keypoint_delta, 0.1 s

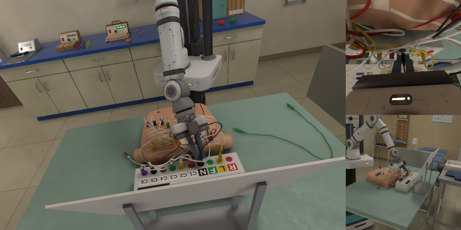R 19 491 398, 23 76 -60, 94 0 35, 11. Base. Camera 1374, -9 62 78, 99 14 0

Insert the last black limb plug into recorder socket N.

R500507499509500503491500496 B500500500
